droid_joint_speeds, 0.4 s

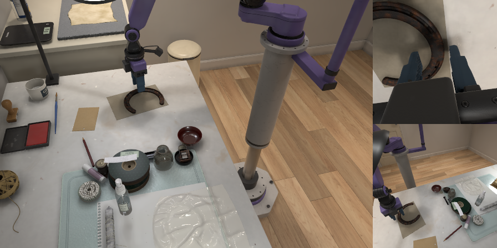R joints 35 -32 60 94 0 26 -16, 516 -98 795, 0 0 -100, 22 -98 0, 42. Camera 567 829 1486, -18 -69 -70, -97 24 1

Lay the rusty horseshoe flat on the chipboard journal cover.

[0.22, -0.33, -0.32, 0.60, 0.00, -0.28, 0.11, 0.55]
